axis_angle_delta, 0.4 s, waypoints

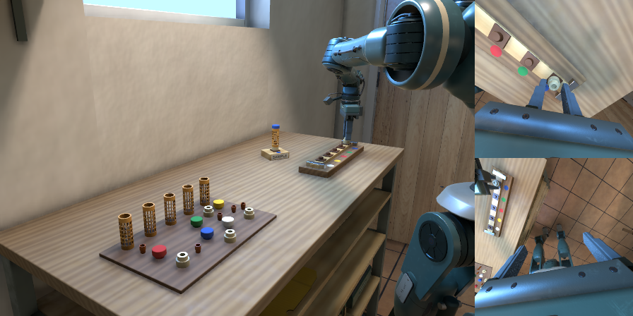R 399 -120 377, 0 0 -100, 0 -100 0, 110. L 609 112 69, 0 -1 -100, 98 -18 1, 30. Base. Camera -690 648 392, 95 -9 -29, -10 -100 0

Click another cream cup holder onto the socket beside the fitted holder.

right position: 0.0 0.0 0.0
left position: -2.5 4.5 2.1; rotation: -0.88 0.15 0.46 0.1
base: 0.0 0.0 0.0
